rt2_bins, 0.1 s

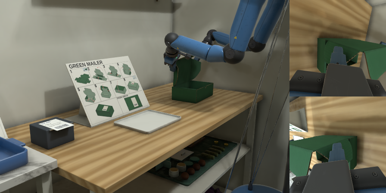R 577 -187 1009, 25 58 -77, 16 -81 -56, 0. L 555 106 1008, 32 -57 -75, -6 -81 59, 0. Base. Camera -331 1520 1255, 59 -77 -24, -79 -61 0

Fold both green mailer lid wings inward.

0 126 133 128 130 126 129 255 127 123 128 129 125 128 255 128 128 128
